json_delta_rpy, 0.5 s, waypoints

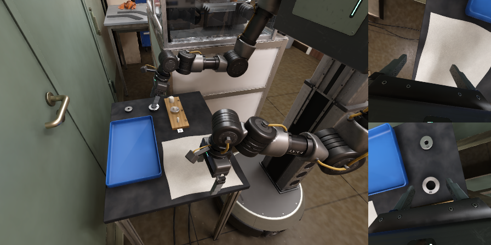R 589 -295 60, 40 -2 -91, -6 -100 0, 79. L 477 157 68, 15 0 -99, 0 -100 0, 110. Base. Camera 627 432 594, -19 -70 -69, -97 26 0

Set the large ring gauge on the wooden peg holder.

{"right": {"position": {"x": 0.9, "y": -0.3, "z": -43.8}, "rotation": {"roll": -0.4, "pitch": -0.6, "yaw": -0.5}}, "left": {"position": {"x": 0.0, "y": 0.0, "z": 0.1}}, "base": {"forward": 0.2, "left": 0.0, "turn_left": 0.0}}
